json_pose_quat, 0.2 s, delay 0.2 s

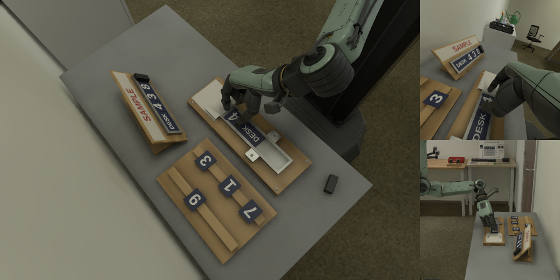R 468 5 855, 37 -1 -93, 2 -100 1, 17, tips 19 31 148, 20 80 150, 8 53 90, -13 48 80. Base. Camera 665 256 1457, -16 -35 -92, -80 59 -9
{"arm": {"position": [0.468, 0.005, 0.855], "rotation": [0.004, 0.982, 0.009, 0.188], "gripper": 0.017, "thumb": [0.019, 0.031, 0.148], "index": [0.020, 0.080, 0.150], "middle": [0.008, 0.053, 0.090], "ring": [-0.013, 0.048, 0.080]}, "base": [0.000, 0.000, 0.000]}

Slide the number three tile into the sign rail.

{"arm": {"position": [0.526, 0.026, 0.885], "rotation": [0.001, 0.982, 0.021, 0.189], "gripper": 0.022, "thumb": [0.019, 0.027, 0.148], "index": [0.019, 0.084, 0.150], "middle": [0.007, 0.053, 0.089]}}
